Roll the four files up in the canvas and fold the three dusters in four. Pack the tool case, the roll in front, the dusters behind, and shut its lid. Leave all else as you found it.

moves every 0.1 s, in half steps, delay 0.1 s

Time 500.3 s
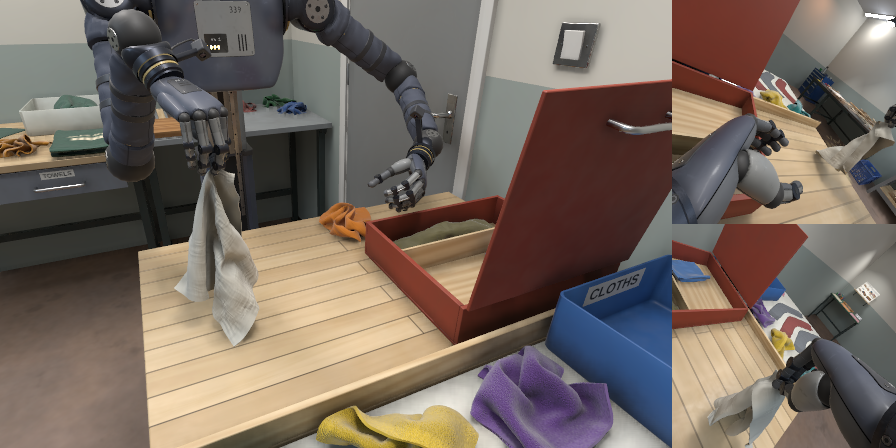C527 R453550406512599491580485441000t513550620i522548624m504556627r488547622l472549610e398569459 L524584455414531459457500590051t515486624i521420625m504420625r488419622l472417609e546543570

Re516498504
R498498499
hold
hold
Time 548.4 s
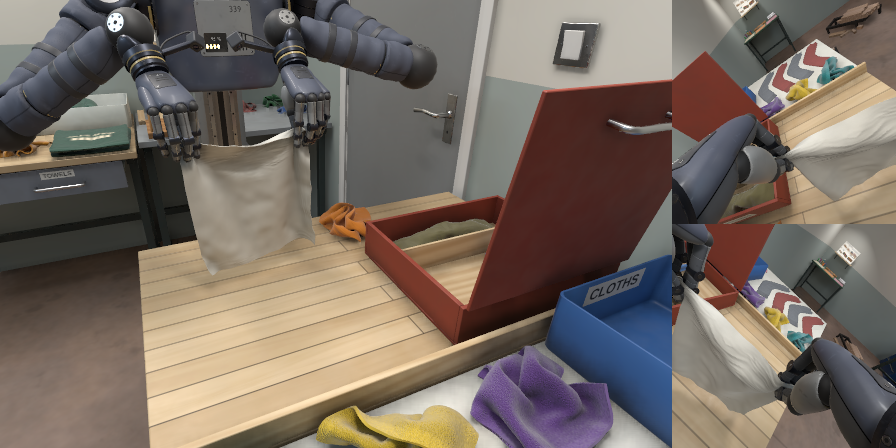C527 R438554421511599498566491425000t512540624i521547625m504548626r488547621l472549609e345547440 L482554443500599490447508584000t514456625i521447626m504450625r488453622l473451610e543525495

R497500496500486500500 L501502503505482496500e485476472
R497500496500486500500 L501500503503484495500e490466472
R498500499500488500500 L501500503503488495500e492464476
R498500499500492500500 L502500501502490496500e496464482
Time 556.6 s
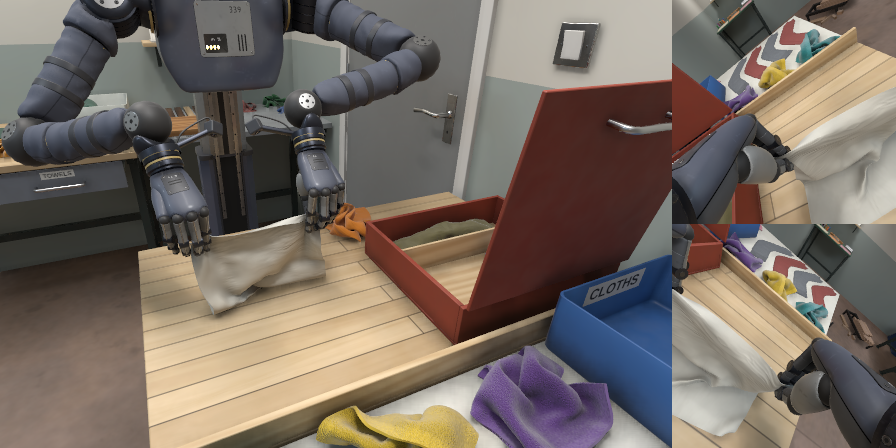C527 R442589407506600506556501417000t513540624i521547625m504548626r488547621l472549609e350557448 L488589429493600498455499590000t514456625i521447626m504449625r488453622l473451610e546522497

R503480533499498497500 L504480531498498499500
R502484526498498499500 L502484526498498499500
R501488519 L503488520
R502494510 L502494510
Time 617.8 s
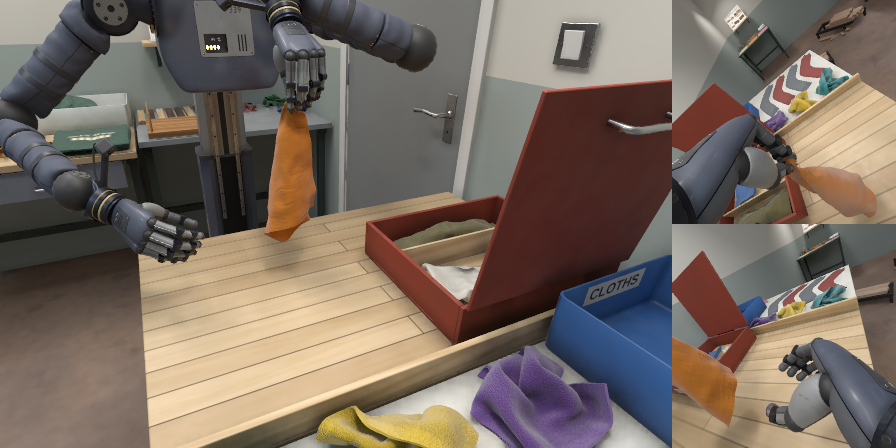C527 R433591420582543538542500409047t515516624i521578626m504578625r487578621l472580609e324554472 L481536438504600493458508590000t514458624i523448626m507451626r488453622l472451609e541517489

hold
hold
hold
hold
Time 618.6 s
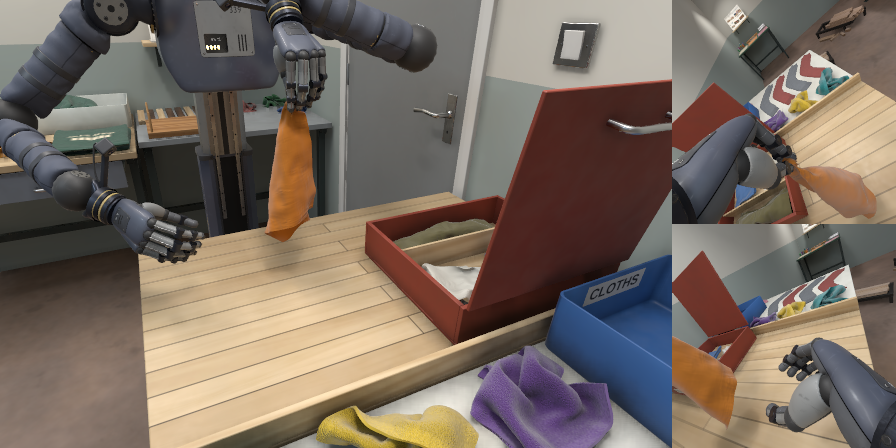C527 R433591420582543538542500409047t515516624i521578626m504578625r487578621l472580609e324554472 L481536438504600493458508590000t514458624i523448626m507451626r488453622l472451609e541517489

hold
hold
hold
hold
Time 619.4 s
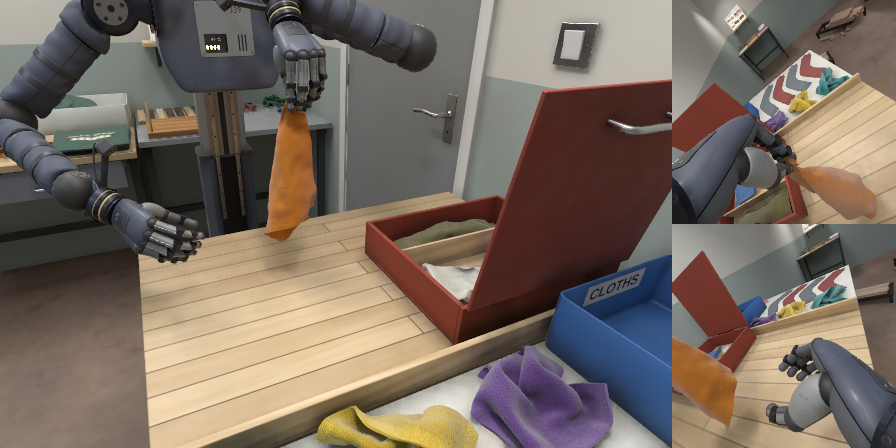C527 R433591420582543538542500409047t515516624i521578626m504578625r487578621l472580609e324554472 L481536438504600493458508590000t514458624i523448626m507451626r488453622l472451609e541517489

hold
hold
hold
hold
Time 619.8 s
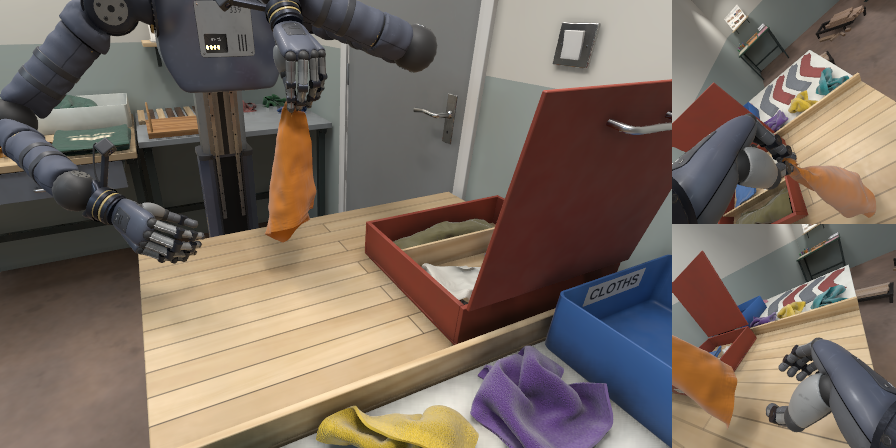C527 R433591420582543538542500409047t515516624i521578626m504578625r487578621l472580609e324554472 L481536438504600493458508590000t514458624i523448626m507451626r488453622l472451609e541517489

hold
hold
hold
hold
hold
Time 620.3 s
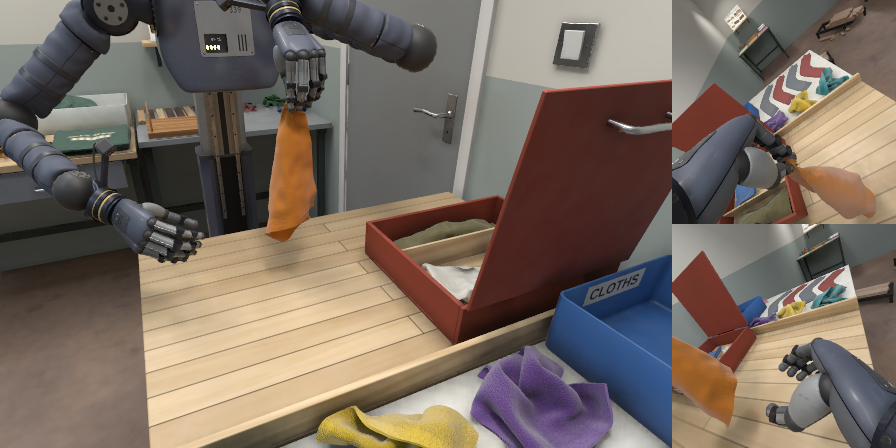C527 R433591420582543538542500409047t515516624i521578626m504578625r487578621l472580609e324554472 L481536438504600493458508590000t514458624i523448626m507451626r488453622l472451609e541517489

hold
hold
L499500502498508499500
L499498502498516499500e519484515
L499498502500524500500e526476523
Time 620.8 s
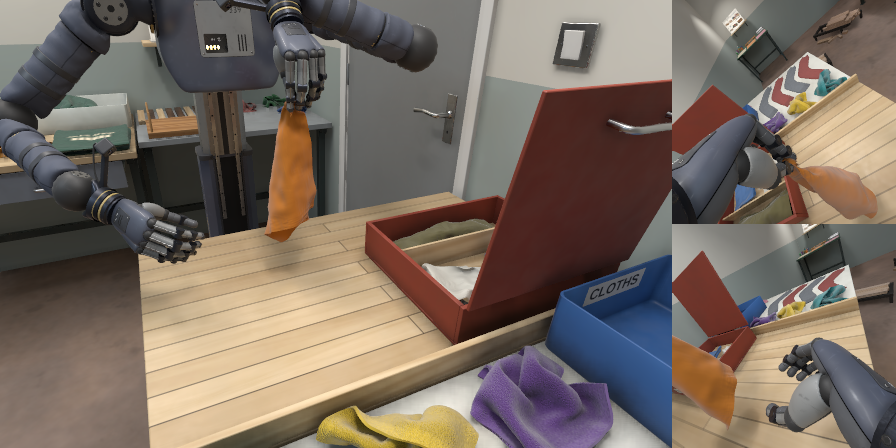C527 R433591419582543538542500409047t515516624i521578626m504578625r487578621l472580609e324554472 L481536438504600492463509592000t514458624i523448626m507451626r488453622l472451609e542516490

L498498504500530500500
L495498504499534502500
L496498503499534502500e524496531
L497498501500534500500
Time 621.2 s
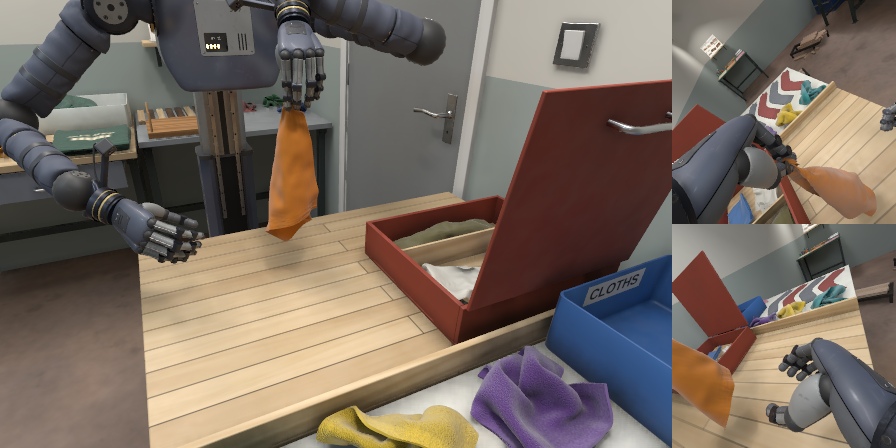C527 R433591420582543538542500409047t515516624i521578626m504578625r487578621l472580609e324554473 L480535438501600491489509599000t514458624i523448626m507451626r488453622l472451609e548514496

L496496503500534500500
L496496503499534502500t506466481i495523489m498513494e515514528
L498498504499534502500
L498500504500534500500
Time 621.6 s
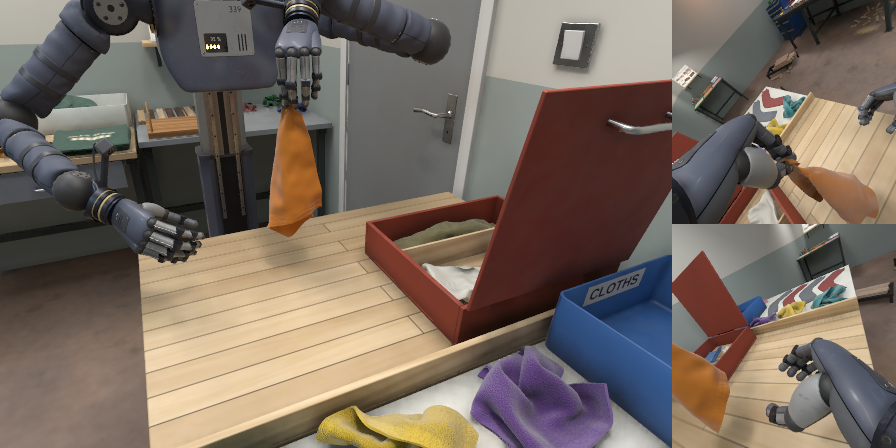C527 R433591420582543538542500409047t515516624i521578626m504578625r487578621l472580609e324554473 L479535439499600491511509599000t512457623i523448626m505451626r488453622l472451609e551515502

L497498501500534500500t507466482
L497498501499534502500i496523489
L496498503499534502500
L498498504500532500500
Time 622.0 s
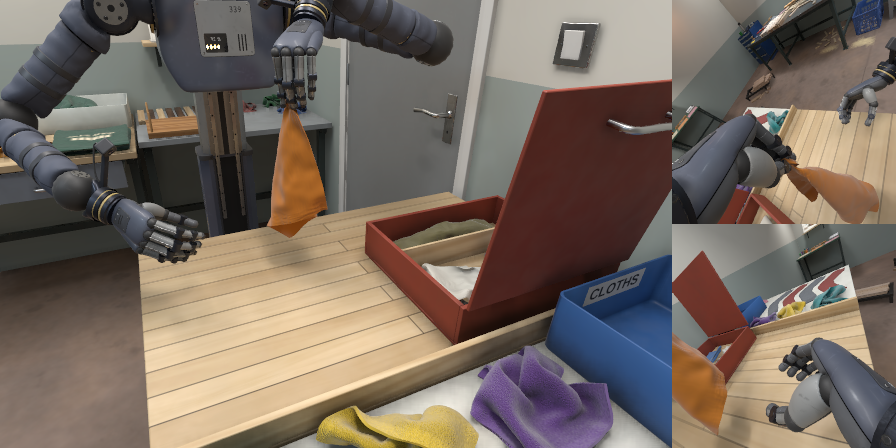C527 R433591420582543538542500409047t515516624i521578626m504578625r487578621l472580609e324554473 L478535439496600491536509593000t512455623i522448626m504450627r488453622l472451609e554516507

L496498503500534500500
L496498503500534500500i496524488
L496498503500534500500
L495498504500534500500
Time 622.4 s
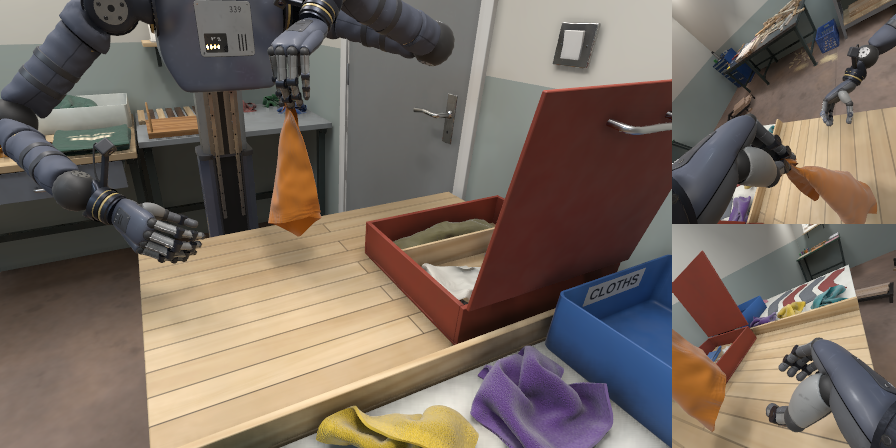C527 R433591420582543538542500409047t515516624i521578626m504578625r487578621l472580609e324554473 L477534440495600492558509581000t512455623i523448626m504450627r488453622l472451609e554516508

L495500504500534500500
L496500503500534500500
L496498503500534500500
L496498503500534500500
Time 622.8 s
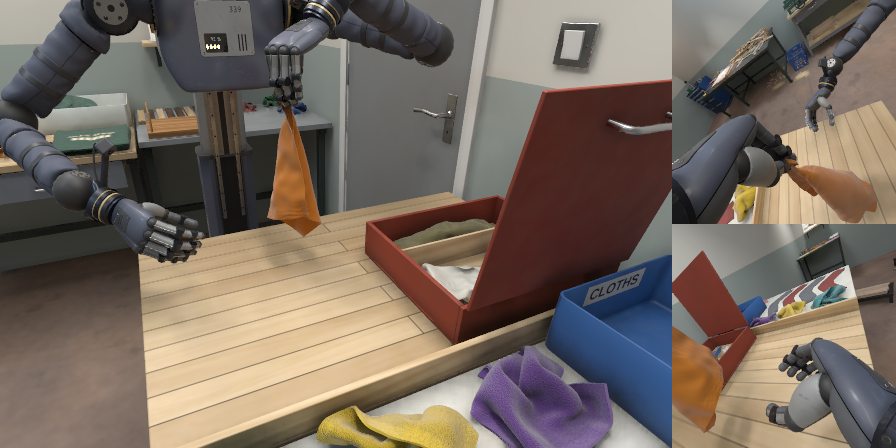C527 R433591420582543538542500409047t515516624i521578626m504578625r487578621l472580609e324554473 L476534441493600494578509562000t512454623i523449626m504449628r488453622l472451609e554517508

L496498503502534501500
L496500503502534501500
L496500503500534500500
L495500504500534500500
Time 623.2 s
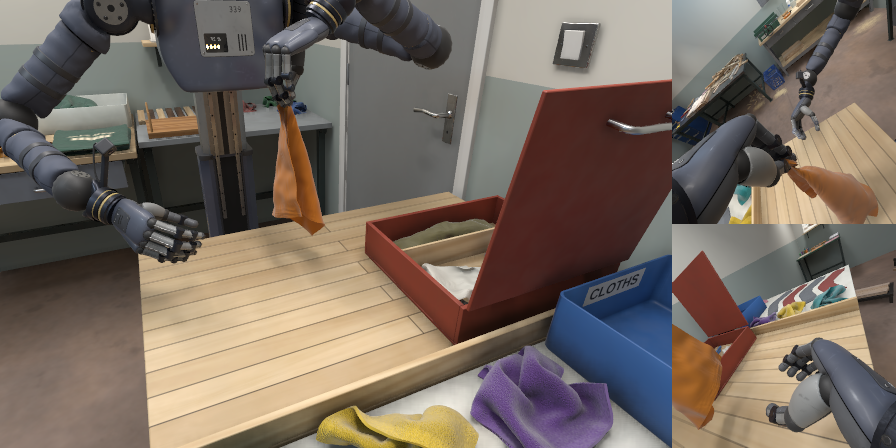C527 R433591420582543538542500409047t515516624i521578626m504578625r487578621l472580609e324554473 L476534441491600497591509540000t512454623i523449626m504449628r488453622l472451609e552518505

L495498504500532500500
L496498503500528500500
L497498501500520500500
L498500499500510500500
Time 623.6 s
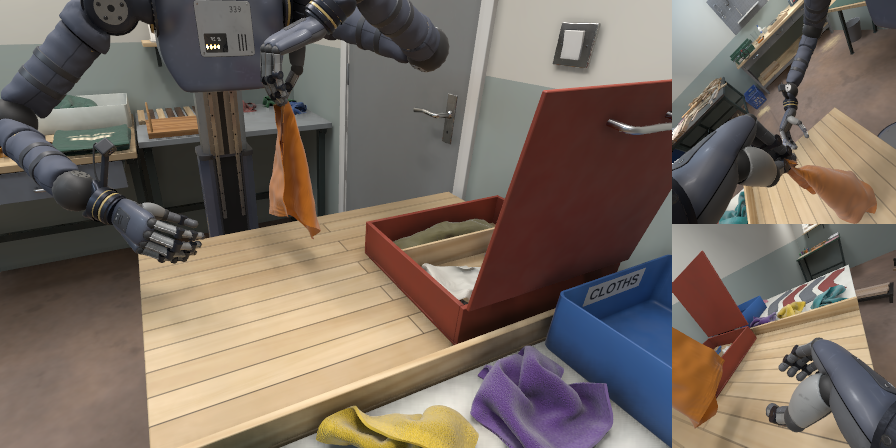C527 R433591420582543538542500409047t515516624i521578626m504578625r487578621l472580609e324554473 L475534442491600498597509523000t511454623i523450626m504449628r488453622l472451609e550518501

L500500500
hold
hold
hold
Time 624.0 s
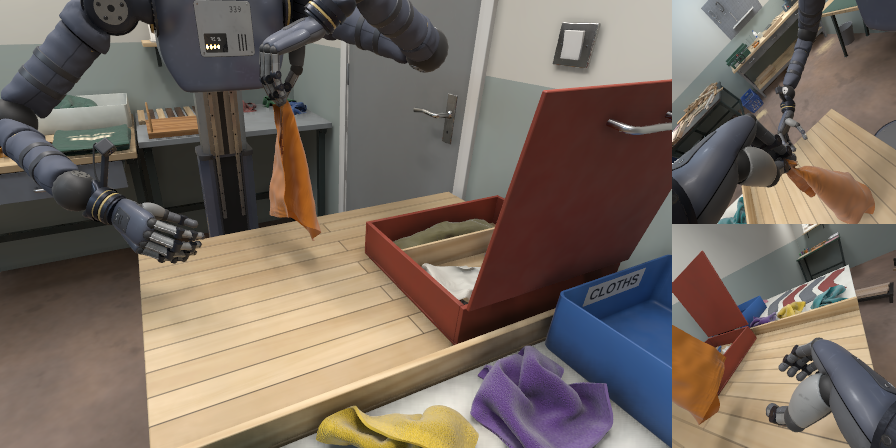C527 R433591420582543538542500409047t515516624i521578626m504578625r487578621l472580609e324554473 L475534442491600498597509523000t511454623i523450626m504449628r488453622l472451609e550519501

hold
hold
hold
hold
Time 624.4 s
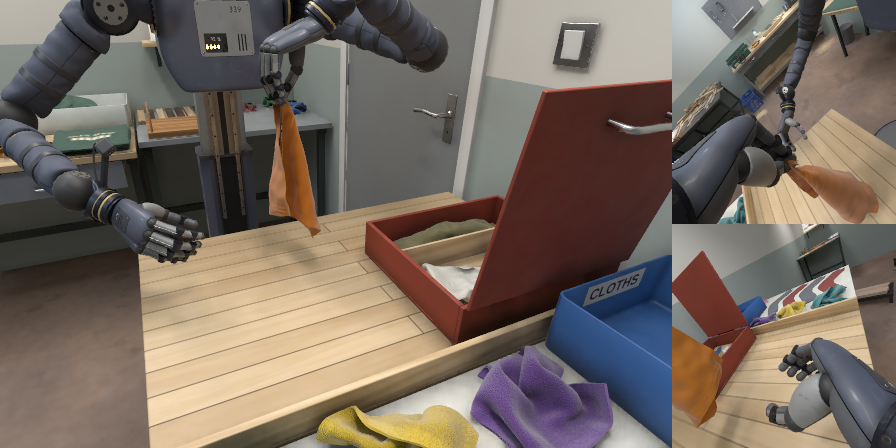C527 R433591420582543538542500409047t515516624i521578626m504578625r487578621l472580609e324554473 L475534442491600498597509523000t511454623i523450626m504449628r488453622l472451609e550519501

hold
hold
hold
hold
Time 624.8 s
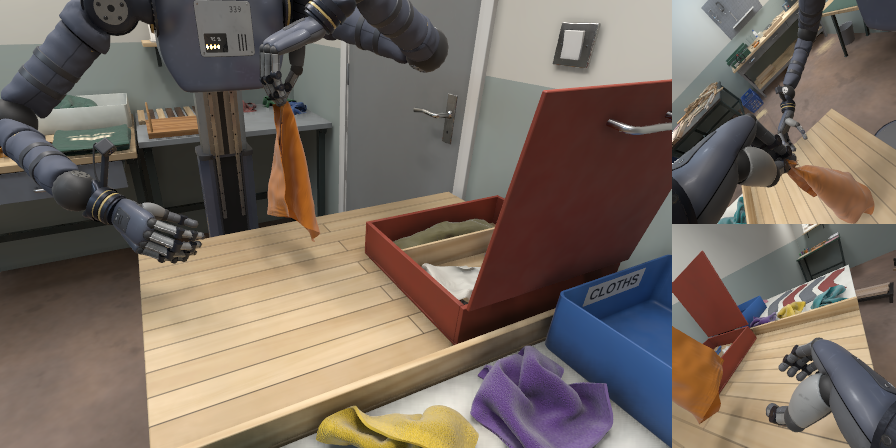C527 R433591420582543538542500409047t515516624i521578626m504578625r487578621l472580609e324554473 L475534442491600498597509523000t511454623i523450626m504449628r488453622l472451609e550519501

hold
hold
hold
hold
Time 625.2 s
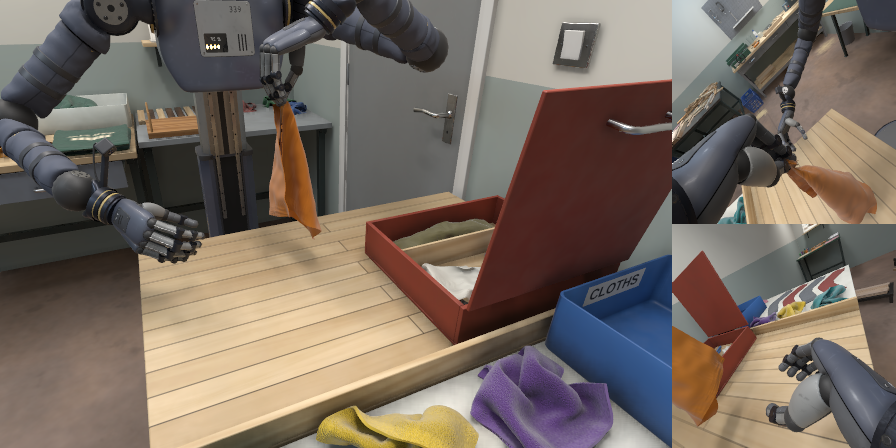C527 R433591420582543538542500409047t515516624i521578626m504578625r487578621l472580609e324554473 L475534442491600498597509523000t511454623i523450626m504449628r488453622l472451609e550519501

hold
hold
hold
hold
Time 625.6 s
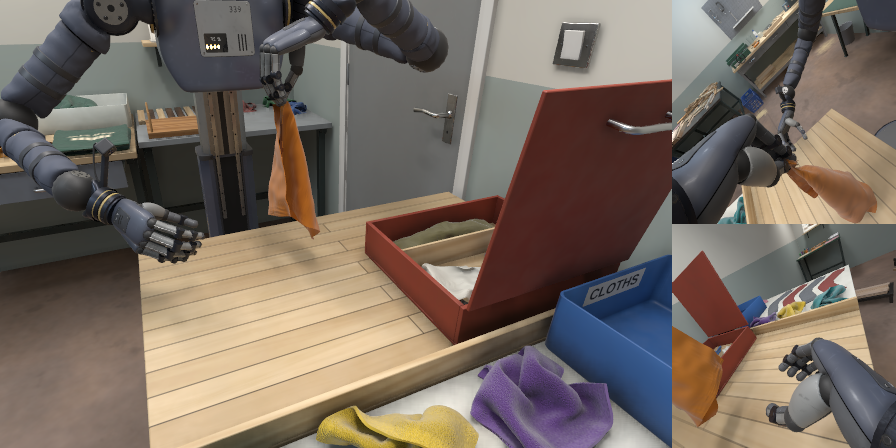C527 R433591420582543538542500409047t515516624i521578626m504578625r487578621l472580609e324554473 L475534442491600498597509523000t511454623i523450626m504449628r488453622l472451609e550519501

hold
hold
hold
hold
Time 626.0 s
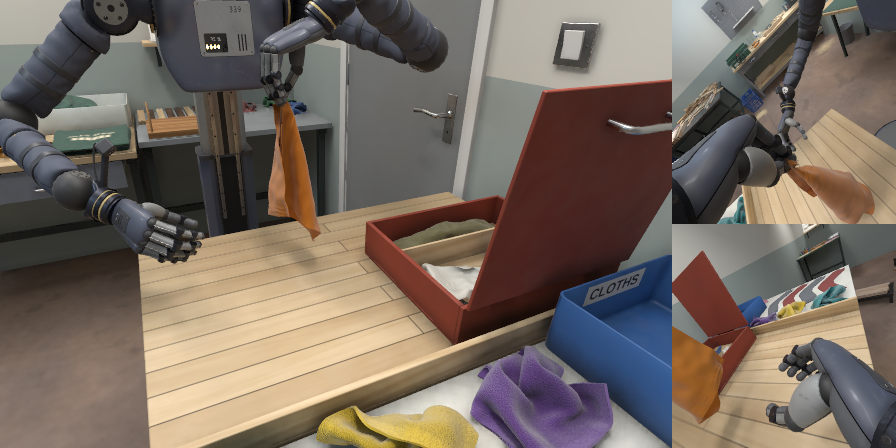C527 R433591420582543538542500409047t515516624i521578626m504578625r487578621l472580609e324554473 L475534442491600498597509523000t511454623i523450626m504449628r488453622l472451609e550519501

hold
hold
hold
hold
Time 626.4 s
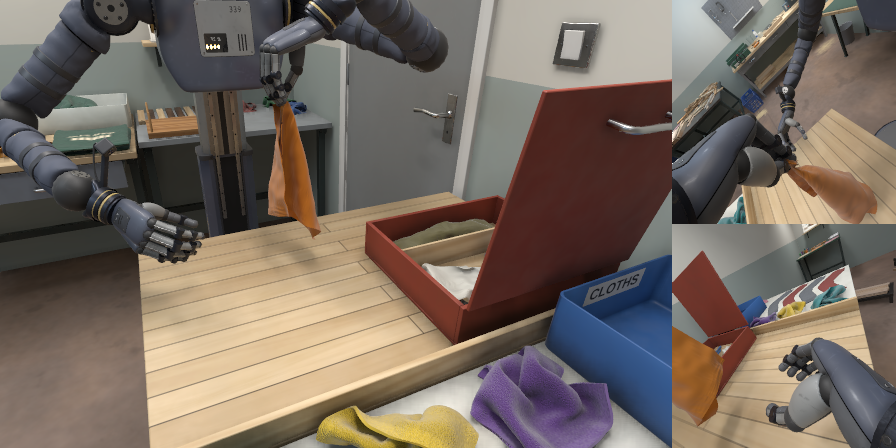C527 R433591420582543538542500409047t515516624i521578626m504578625r487578621l472580609e324554473 L475534442491600498597509523000t511454623i523450626m504449628r488453622l472451609e550519501

hold
hold
hold
hold
hold
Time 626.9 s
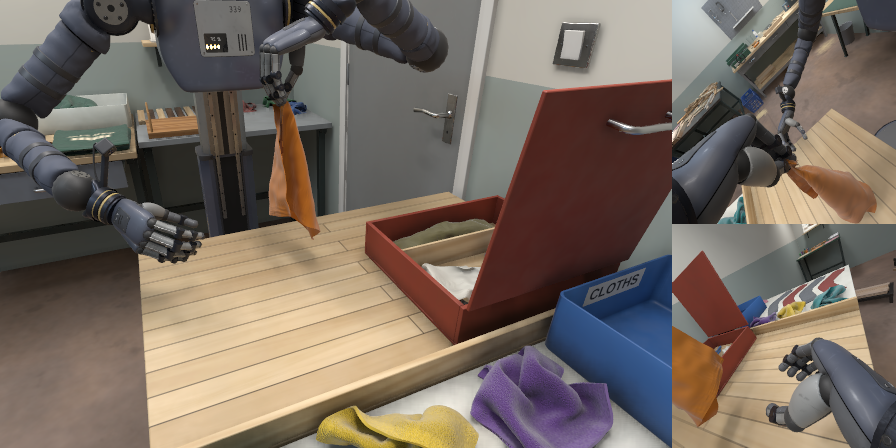C527 R433591420582543538542500409047t515516624i521578626m504578625r487578621l472580609e324554473 L475534442491600498597509523000t511454623i523450626m504449628r488453622l472451609e550519501

hold
hold
hold
hold
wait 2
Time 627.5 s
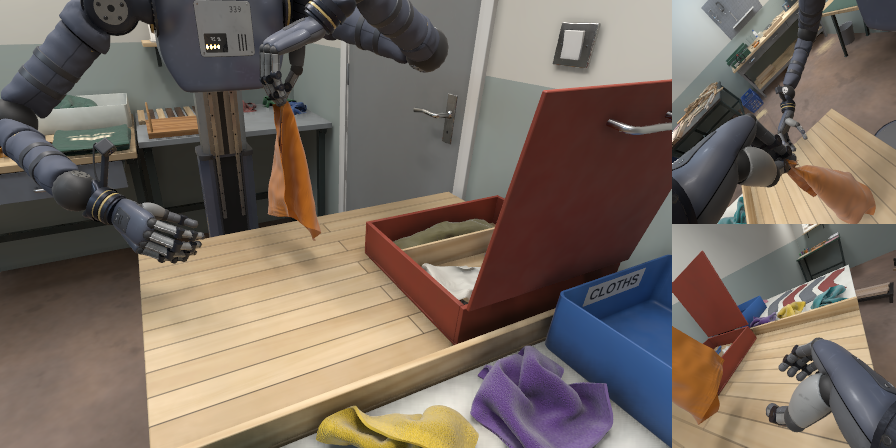C527 R433591420582543538542500409047t515516624i521578626m504578625r487578621l472580609e324554473 L475534442491600498597509523000t511454623i523450626m504449628r488453622l472451609e550519501

hold
hold
hold
hold
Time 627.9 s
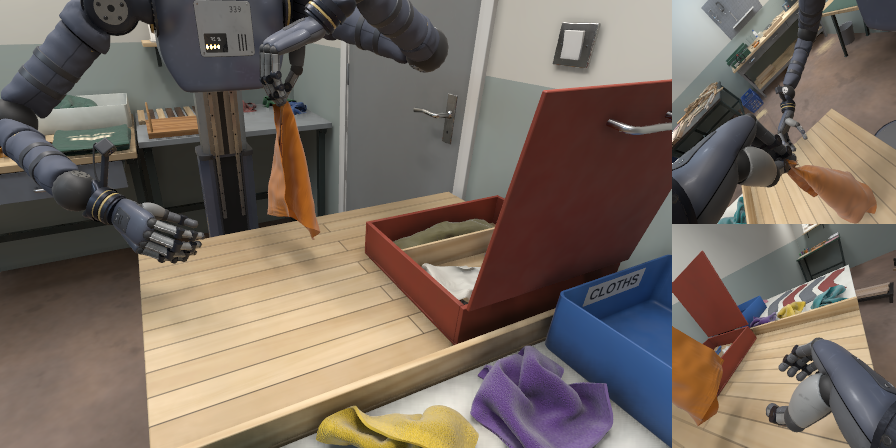C527 R433591420582543538542500409047t515516624i521578626m504578625r487578621l472580609e324554473 L475534442491600498597509523000t511454623i523450626m504449628r488453622l472451609e550519501

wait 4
R507496495500494500500
R517492489500486500500
R529488484500478500500
R535486480499470502500
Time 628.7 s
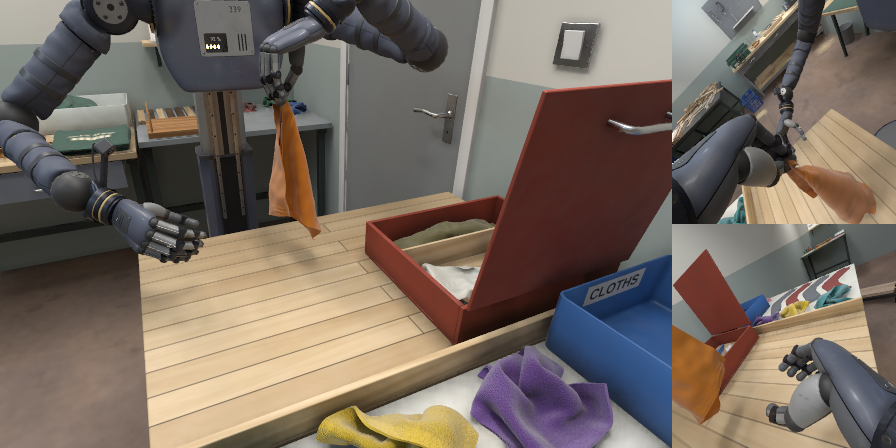C527 R436590418579543544548500413047t515516624i521578626m504578625r487578621l472580609e328556468 L475534442491600498597509523000t511454623i523450626m504449628r488453622l472451609e550519501

R537484477499468502500
R539484478499468502500
R538482479497468501500
R538482479497468501500
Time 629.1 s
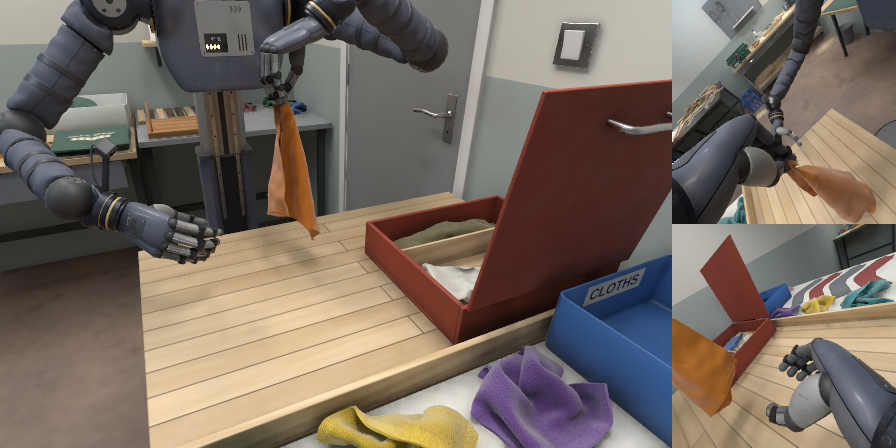C527 R445586414564544563570500429047t515516624i521578626m504578625r487578621l472580609e340558456 L475534442491600498597509523000t511454623i523450626m504449628r488453622l472451609e550518501

R538482479498468504500
R540482480498468504500
R541484486497468501500
R543486491497468501500
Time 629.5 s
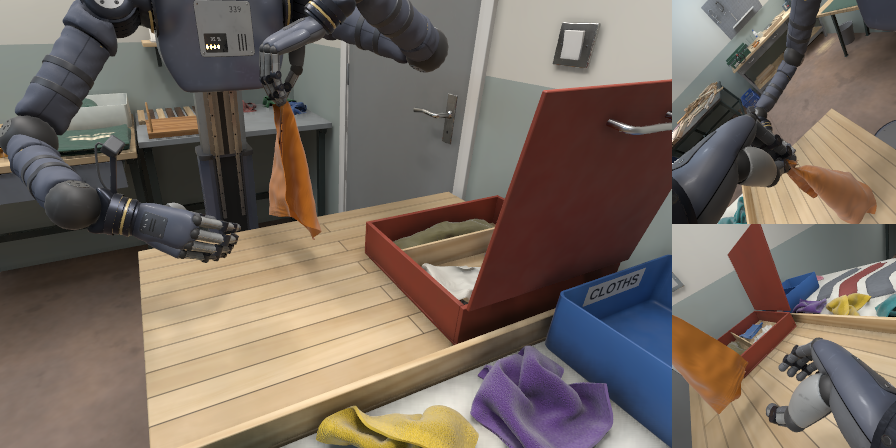C527 R452583410547545576585500448047t515516624i521578626m504578625r487578621l472580609e355557444 L475534442491600498597509523000t511454623i523450626m504449628r488453622l472451609e550518501

R546484502499468502500
R552484509499468502500
R553486515498468499500
R553488515498468499500
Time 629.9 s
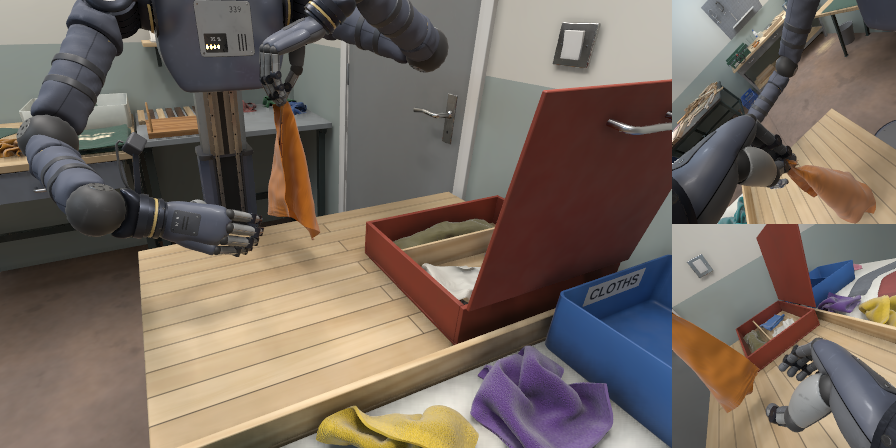C527 R462580412527546585595500470047t515516624i521578626m504578625r487578621l472580609e373553435 L475534442491600498597509523000t511454623i523450626m504449628r488453622l472451609e550518501

R552488516499468502500
R554486517497468501500
R550490522497470501500
R541498530499474502500
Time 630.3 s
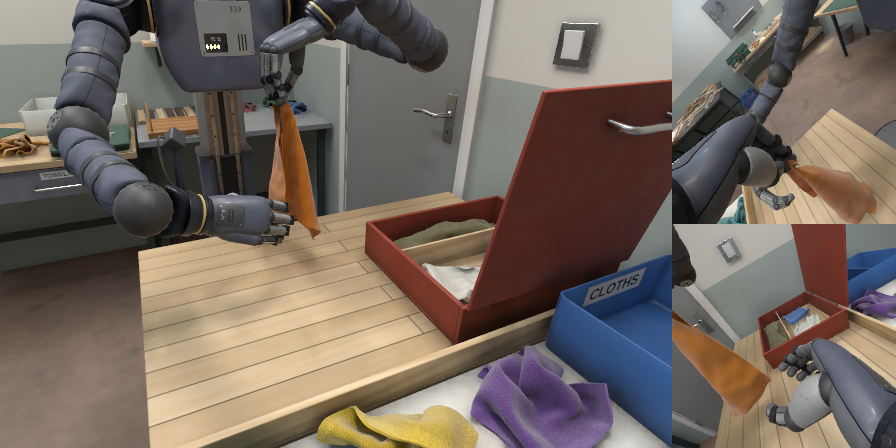C527 R472577416509547588600500490047t515516624i521578626m504578625r487578621l472580609e392546431 L475534442491600498597509523000t511454623i523450626m504449628r488453622l472451609e550518501

R525512543500484500500
R511522553e485524515
R502524548
R497518535
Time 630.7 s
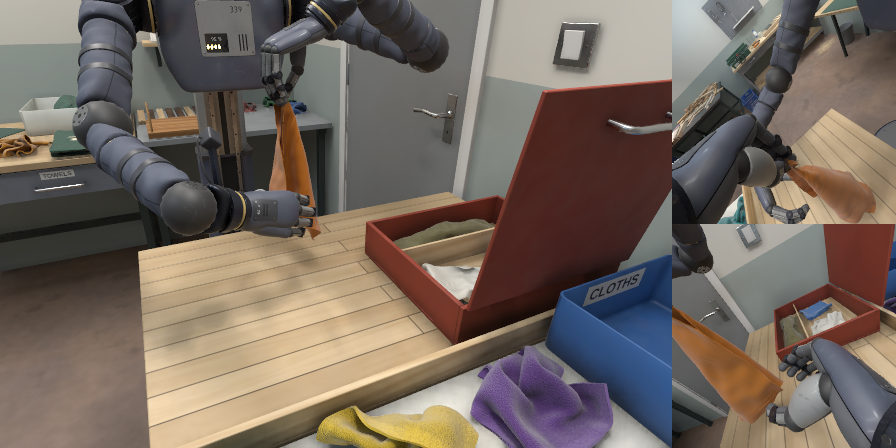C527 R476580425499547588600501501047t515516624i521578626m504578625r487578621l472580609e393549433 L475534442491600498597509523000t511454623i523450626m504449628r488453622l472451609e550519501

R500510518
hold
R502500501
hold
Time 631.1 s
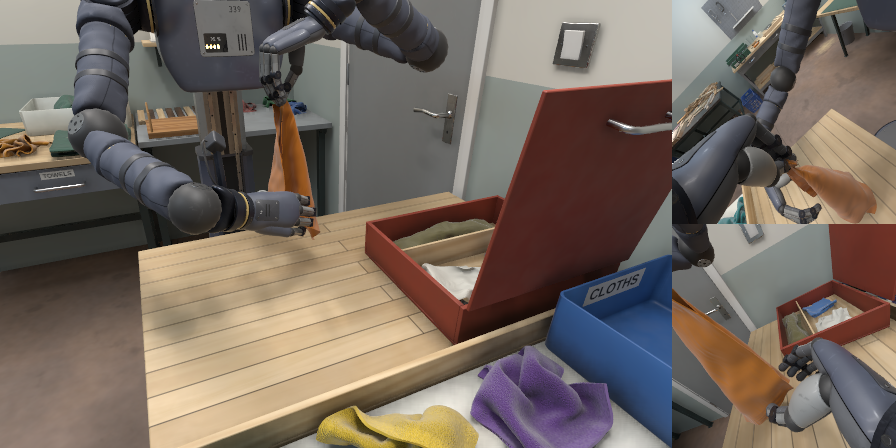C527 R476582429500547588600500500047t515516624i521578626m504578625r487578621l472580609e392551434 L475534442491600498597509523000t511454623i523450626m504449628r488453622l472451609e550519501

hold
hold
hold
hold
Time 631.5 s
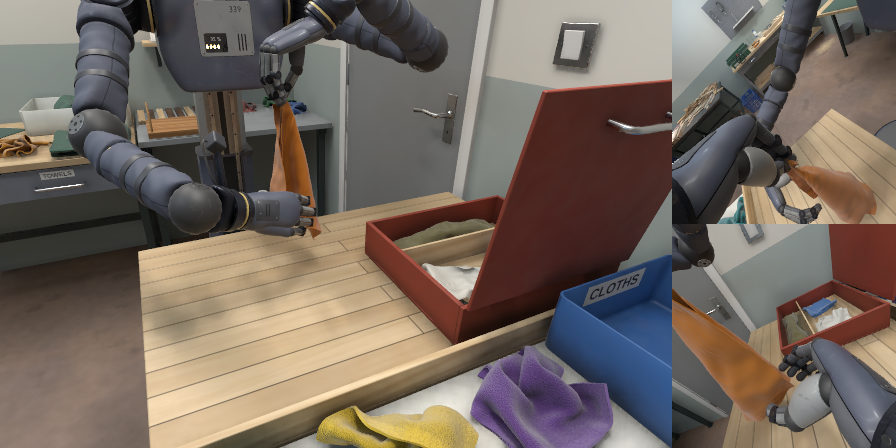C527 R476582429500547588600500500047t515516624i521578626m504578625r487578621l472580609e392551434 L475534442491600498597509523000t511454623i523450626m504449628r488453622l472451609e550519501

hold
hold
hold
hold
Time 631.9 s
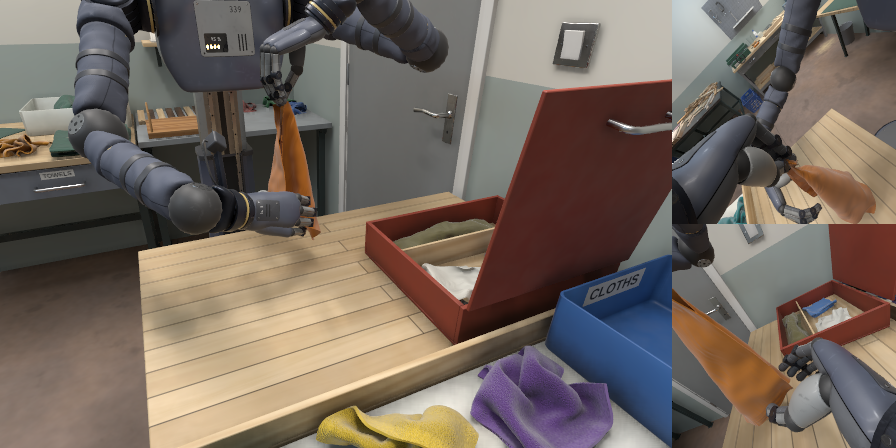C527 R476582429500547588600500500047t515516624i521578626m504578625r487578621l472580609e392551434 L475534442491600498597509523000t511454623i523450626m504449628r488453622l472451609e550519501

hold
hold
hold
hold
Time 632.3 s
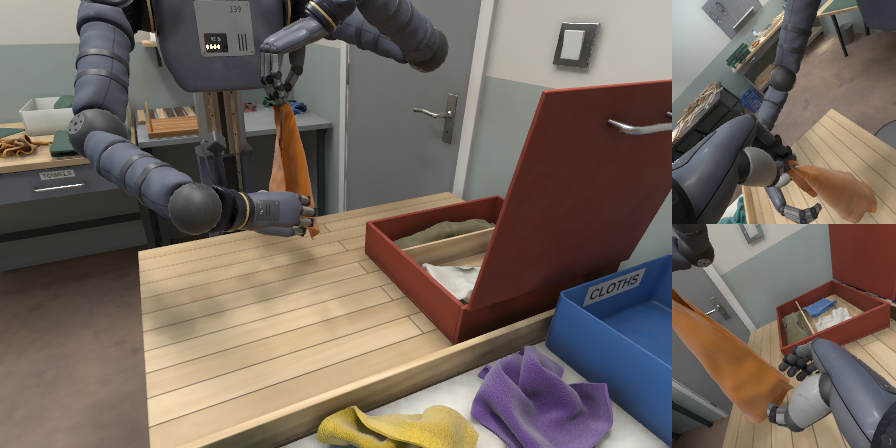C527 R476582429500547588600500500047t515516624i521578626m504578625r487578621l472580609e392551434 L475534442491600498597509523000t511454623i523450626m504449628r488453622l472451609e550519501

hold
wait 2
R501500503t500506500i500494500m500495500r500495500l500495500
R502500505
R502502505m500495500l500495500
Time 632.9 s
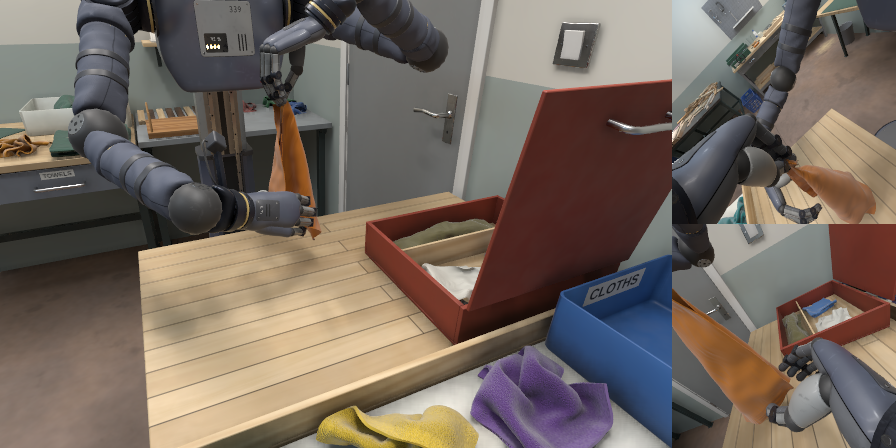C527 R476582429500547588600500500043t515518624i521575626m504576625r487576621l472578609e392551435 L475534442491600498597509523000t511454623i523450626m504449628r488453622l472451609e550519501

R502502505t500504500i500494500m500495500r500495500l500495500
Rt500503500i500494500m500495500r500495500l500495500
Rt500503500i500494500m500495500l500495500
Rt500503500i500494500m500495500r500495500l501495500
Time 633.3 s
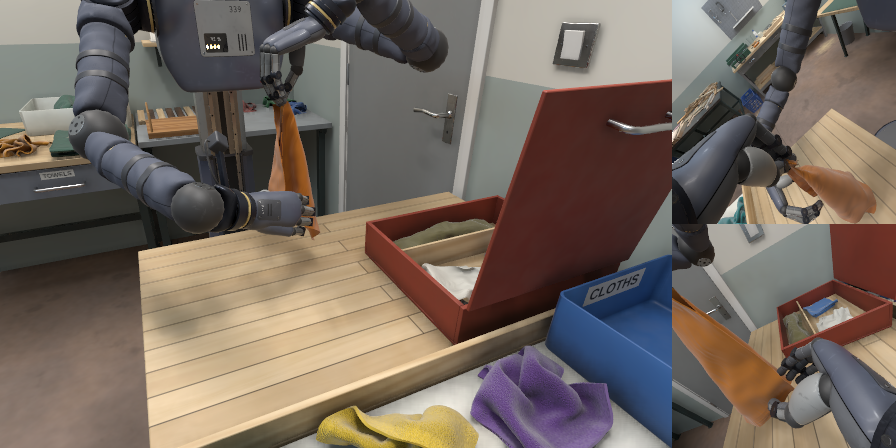C527 R476583430500547588600500500030t515523624i521567626m504569625r487570621l472571609e392551435 L475534442491600498597509523000t511454623i523450626m504449628r488453622l472451609e550519501

Rt500503500i500494500m500495500r500496500l501495500
Rt500504500i500494500m500495500r500495500l500495500
Rt500504500i500494500m500495500r500495500l500495500
Rt500504500i500494500m500495500r500496500l500495500
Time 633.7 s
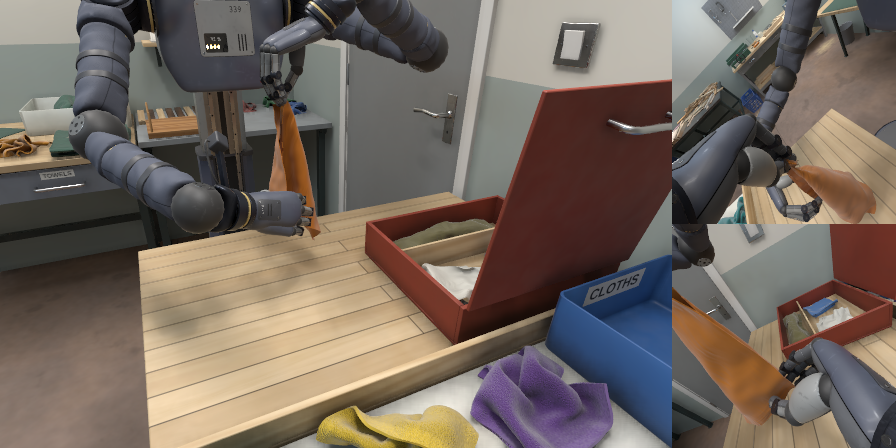C527 R476583430500547588600500500019t515527624i521560626m504563625r487564621l472565609e392551435 L475534442491600498597509523000t511454623i523450626m504449628r488453622l472451609e550519501

Rt500504500i500494500m500495500r500495500l500495500
Rt500504500i500493500m500495500r500495500l500495500
Rt500504500i500493499m500495500r500495500l500495500
Rt500504500i500493499m500495500r500495500l500495500
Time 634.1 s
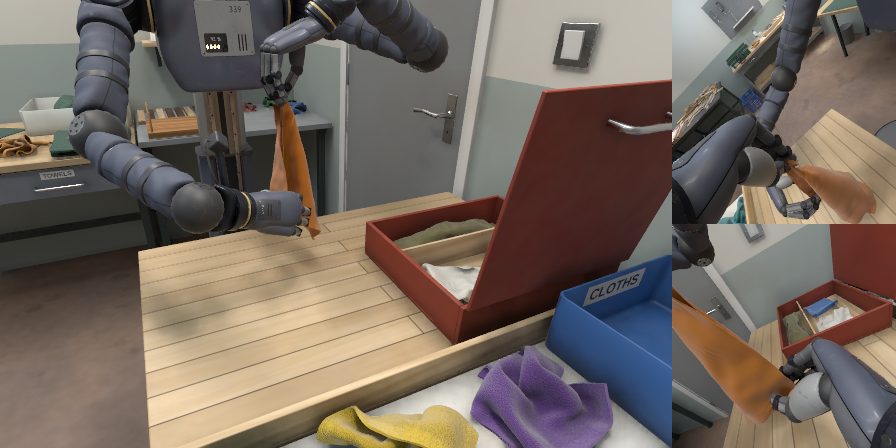C527 R476583430500547588600500500010t515531624i521554626m504558625r487559621l472560609e392551435 L475534442491600498597509523000t511454623i523450626m504449628r488453622l472451609e550519501

Rt500504500i500494498m500495500r500495500l500495500
Rt499505500m500494500r500495500l500494500
Rt499505500m500494500r500495500l500494500
Rt500506500m500494500r500495500l500495500
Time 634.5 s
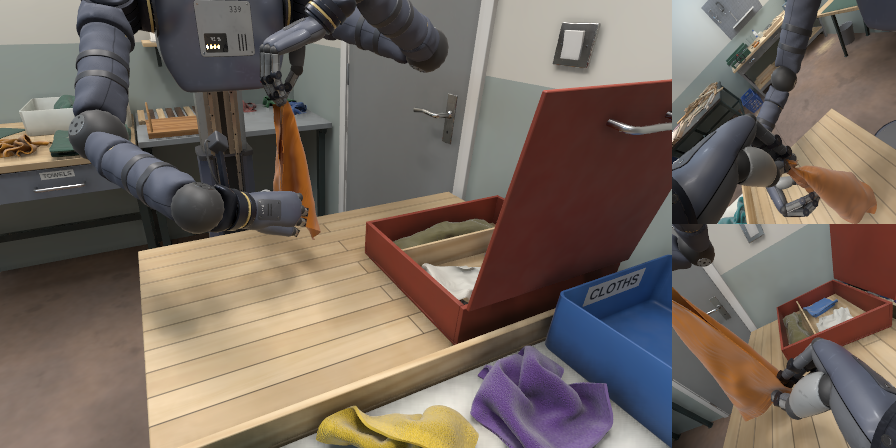C527 R476583430500547588600500500001t515534625i522549625m504551626r487553622l472553610e392551435 L475534442491600498597509523000t511454623i523450626m504449628r488453622l472451609e550519501

Rt500507499r500495500
Rt501508499
Rt501510497i499497499m501497498
Rt503523491i498490496m501494496
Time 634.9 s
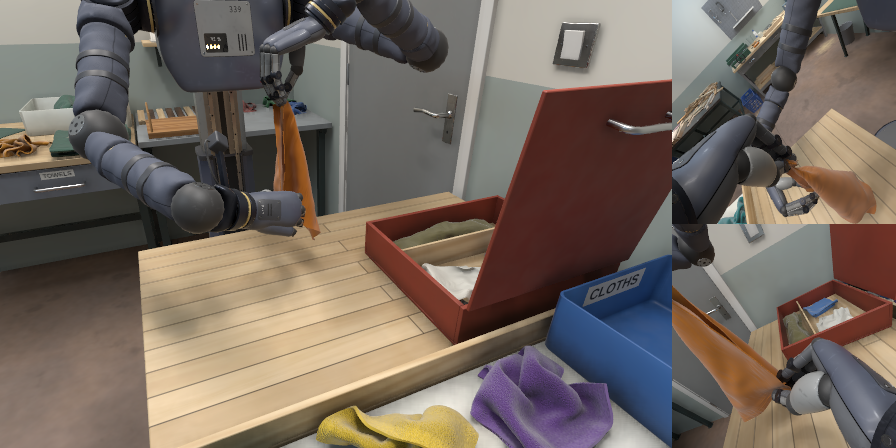C527 R476583430500547588600500500000t515536625i522551626m503548626r487548622l472549609e392551435 L475534442491600498597509523000t511454623i523450626m504449628r488453622l472451609e550519501

Rt504535483i497482492m502490494
Rt505539480i497479490m501489494
hold
hold
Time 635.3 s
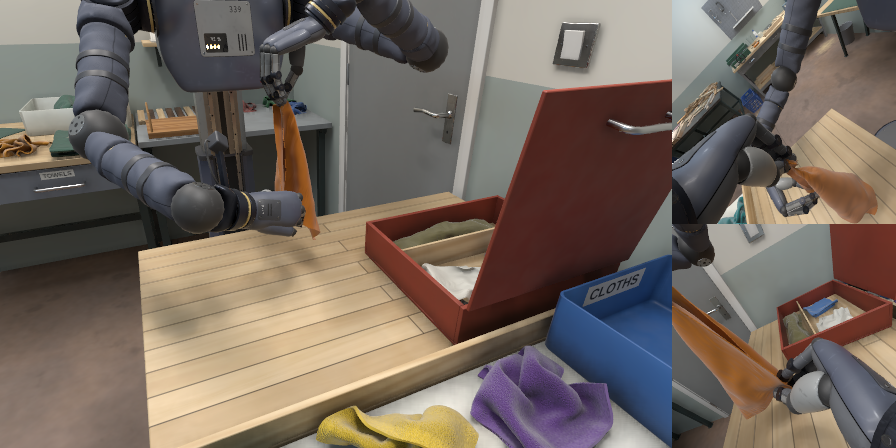C527 R476583430500547588600500500000t514540624i522551626m504548626r487547622l472549609e392551435 L475534442491600498597509523000t511454623i523450626m504449628r488453622l472451609e550519501

Rt505535481m499488493
hold
hold
hold
